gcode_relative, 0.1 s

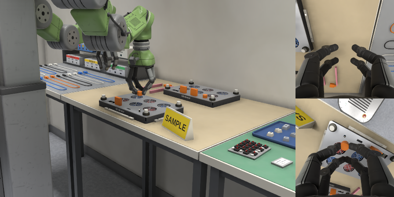R 347 -30 104, 4 1 -100, -48 88 -1, 13, tips 18 -14 146, 18 15 146, -18 5 145, -18 -4 146. L 453 348 131, 0 0 -100, 1 100 0, 30, tips 19 23 147, 18 -23 147, -18 -23 147, -18 23 147. Base. Camera -400 -909 382, 64 72 -26, 75 -66 1

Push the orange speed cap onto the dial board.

T1 G91 G1 X-0.4 Y0.1 Z-1.0 A0.0 B0.0 C0.0 S0.0
T2 G91 G1 X0.3 Y-0.1 Z-0.1 A0.0 B0.0 C0.0 S30.0
